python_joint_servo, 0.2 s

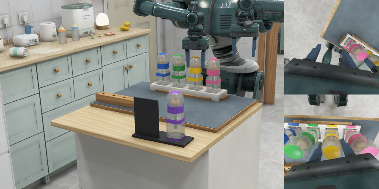R joints 101 10 -99 101 -81 81 75, 377 35 957, 1 1 -100, -25 97 0, 57. L joints 108 65 -93 125 -77 96 -103, 355 252 1024, 1 0 -100, 29 -96 0, 68. Torso joints 376. Base. Camera 2009 924 1401, -77 -56 -30, -58 81 -4
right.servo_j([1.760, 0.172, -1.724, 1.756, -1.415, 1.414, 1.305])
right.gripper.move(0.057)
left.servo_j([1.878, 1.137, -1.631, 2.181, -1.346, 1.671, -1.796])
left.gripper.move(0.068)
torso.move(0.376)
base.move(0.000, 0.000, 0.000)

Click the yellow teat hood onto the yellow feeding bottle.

right.servo_j([1.745, 0.175, -1.736, 1.755, -1.423, 1.399, 1.300])
right.gripper.move(0.047)
left.servo_j([1.880, 1.133, -1.629, 2.171, -1.341, 1.676, -1.801])
torso.move(0.374)
